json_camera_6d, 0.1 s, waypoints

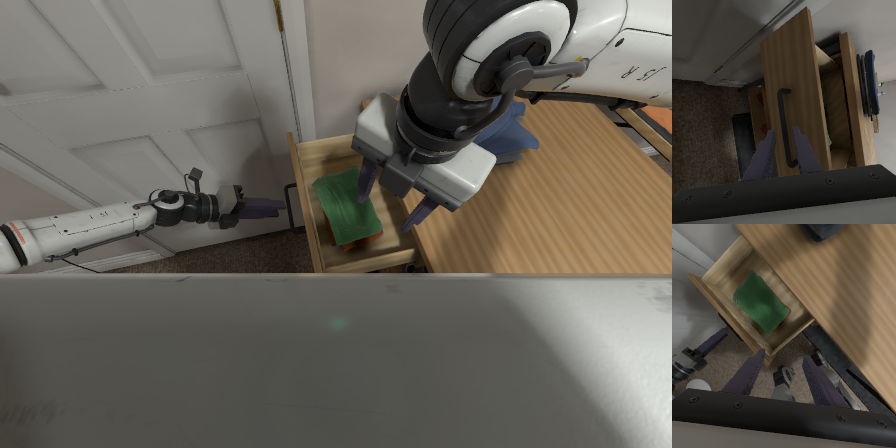R 77 -24 385, -4 35 94, 80 57 -17, 69. L -163 -41 691, 71 -3 70, 60 -49 -64, 31. Base. Head 0 63. Camera 1320, 0 -45 -89
{"right": {"position": [0.077, -0.024, 0.385], "rotation": [0.596, -0.745, 0.301, 0.802, 0.571, -0.175], "gripper": 0.069}, "left": {"position": [-0.163, -0.041, 0.691], "rotation": [-0.361, -0.873, 0.329, 0.599, -0.487, -0.635], "gripper": 0.031}, "base": [0.000, 0.000, 0.000], "head": [-0.001, 1.099]}

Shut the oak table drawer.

{"right": {"position": [0.077, -0.024, 0.385], "rotation": [0.601, -0.740, 0.301, 0.798, 0.575, -0.180], "gripper": 0.069}, "left": {"position": [-0.153, -0.041, 0.702], "rotation": [-0.362, -0.874, 0.323, 0.609, -0.485, -0.628], "gripper": 0.031}, "base": [0.000, 0.000, 0.000], "head": [-0.001, 1.087]}
